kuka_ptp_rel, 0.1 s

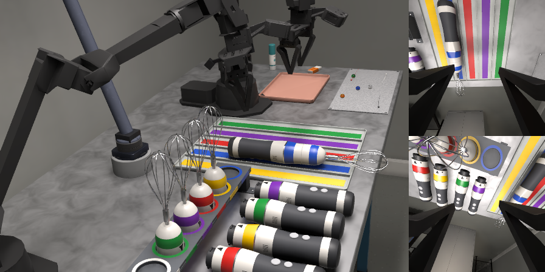R joints 62 33 41 -11 101 33, 339 -28 234, 22 0 -98, -43 90 -10, 66. L joints 38 -1 92 1 89 38, 339 251 221, 0 -1 -100, -1 100 -1, 66. Camera 751 -864 588, -48 77 -41, 87 49 -8

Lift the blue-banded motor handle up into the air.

R: PTP_REL {A1 0.70, A2 -1.21, A3 1.85, A4 -1.04, A5 -1.77, A6 -3.01}
L: PTP_REL {A1 1.50, A2 1.02, A3 0.59, A4 -0.11, A5 -1.58, A6 1.93}
